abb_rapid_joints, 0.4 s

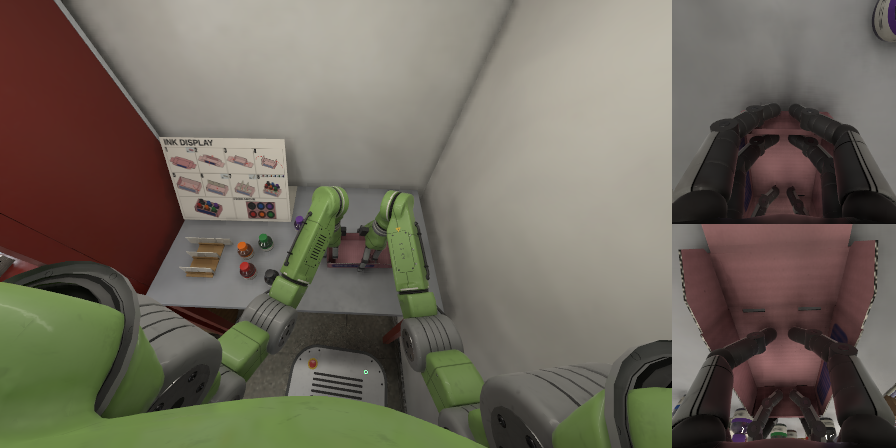R joints -14 -11 55 64 144 134 -38, 474 -39 22, -2 24 -97, -99 -11 -1, 11, tips 19 -15 147, 18 12 147, -18 67 146, -18 -67 146. L joints -18 -11 53 70 118 149 -36, 459 78 29, -1 2 -100, 99 12 0, 8, tips 18 12 147, 18 -11 146, -18 -12 147, -18 13 147. Torso joints 679. Base. Camera 101 9 715, 56 8 -82, 13 -99 0
T_ROB_R: MoveAbsJ [-14.0,-11.3,55.3,64.3,144.5,133.8,-37.8], vmax, fine, tool0;
T_ROB_R: g_MoveTo 10.9;
T_ROB_R: Set_thumb [18.7,-14.7,147.3];
T_ROB_R: Set_index [18.4,12.2,147.0];
T_ROB_R: Set_middle [-18.4,67.3,146.3];
T_ROB_R: Set_ring [-18.4,-66.9,146.2];
T_ROB_L: MoveAbsJ [-18.1,-11.4,53.0,70.5,118.0,148.6,-36.3], vmax, fine, tool0;
T_ROB_L: g_MoveTo 7.5;
T_ROB_L: Set_thumb [18.5,12.1,146.6];
T_ROB_L: Set_index [18.4,-11.4,146.5];
T_ROB_L: Set_middle [-18.4,-12.4,147.3];
T_ROB_L: Set_ring [-18.4,13.0,147.2];
Set_torso [678.9];
Set_base [0.0,0.0,0.0];

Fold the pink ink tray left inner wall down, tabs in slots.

T_ROB_R: MoveAbsJ [-13.6,-10.9,53.9,64.0,146.0,132.5,-37.3], vmax, fine, tool0;
T_ROB_R: g_MoveTo 17.9;
T_ROB_R: Set_thumb [19.5,-19.7,149.2];
T_ROB_R: Set_index [18.4,14.3,148.7];
T_ROB_R: Set_middle [-18.4,67.4,146.2];
T_ROB_R: Set_ring [-18.4,-65.8,146.5];
T_ROB_L: MoveAbsJ [-22.6,-10.4,57.1,61.9,105.6,151.5,-37.9], vmax, fine, tool0;
T_ROB_L: g_MoveTo 7.4;
T_ROB_L: Set_thumb [18.5,11.8,147.1];
T_ROB_L: Set_index [18.4,-11.7,146.6];
T_ROB_L: Set_middle [-18.4,-12.4,146.3];
T_ROB_L: Set_ring [-18.4,12.0,147.1];
Set_base [0.1,0.0,0.0];
